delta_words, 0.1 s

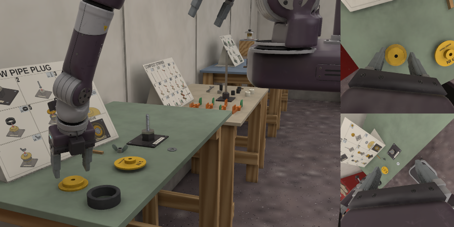R 111 -2 1186, -41 90 14, 82 30 49, 94. L -246 350 839, -17 93 32, 86 -2 51, 63. Base. Camera 395, 0 25 97, 100 1 0

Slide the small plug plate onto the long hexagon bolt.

R right 0 L right 1 down 19 tipaway 0 B500500500
